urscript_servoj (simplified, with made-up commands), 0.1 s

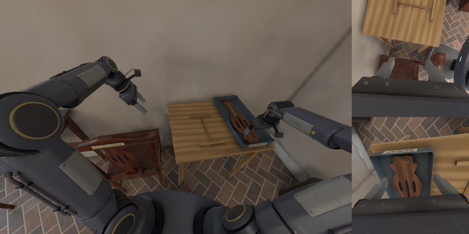R joints 48 30 42 89 130 -57 -5, 517 -419 137, 23 -10 -97, -22 96 -15, 110. L joints -24 15 -34 83 16 76 98, 485 220 303, 16 -43 -89, -94 -34 0, 75. Torso joints 419. Base. Camera 52 8 693, 69 7 -72, 11 -99 0
right: servoj([0.8356, 0.5225, 0.7247, 1.5451, 2.2621, -1.0007, -0.0936])
right: rq_move(0)
left: servoj([-0.4211, 0.2694, -0.5884, 1.4443, 0.2762, 1.3335, 1.7039])
left: rq_move(81)
set_torso([0.419])
set_base([0.000, 0.000, 0.0000])

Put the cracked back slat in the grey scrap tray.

right: servoj([0.9314, 0.2864, 0.7633, 1.8211, 2.2732, -0.7956, -0.0094])
left: servoj([-0.4207, 0.2700, -0.5883, 1.4438, 0.2764, 1.3326, 1.7038])
